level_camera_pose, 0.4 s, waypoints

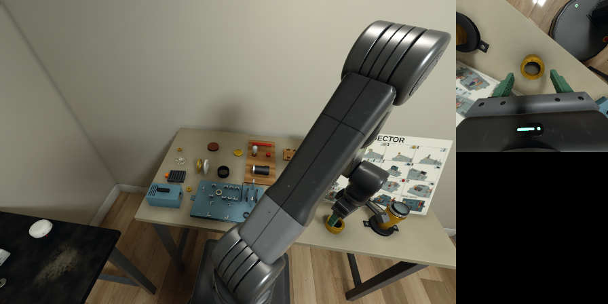R 398 682 358, 1 100 0, -86 1 -51, 77. Base. Camera 751, 0 70 71, 100 0 0
R600670339501600500414501449077 B500500500

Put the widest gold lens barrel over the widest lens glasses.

R600681339
